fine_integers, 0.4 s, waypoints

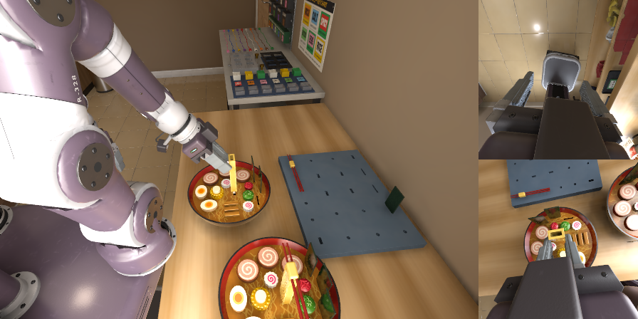R 278 -324 188, 12 -57 -82, -98 -19 -1, 27. L 341 78 94, 0 0 -100, 0 -100 0, 94. Base. Camera -157 -418 594, 74 9 -67, 10 -99 -3
27836,-32360,18812,20674,-17019,6617,2712,34092,7849,9353,31410,-7,-6,9400,0,0,0

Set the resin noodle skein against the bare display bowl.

27951,-32483,18766,20665,-17022,6624,23,34101,7847,9337,31411,-7,-12,9400,5,0,0
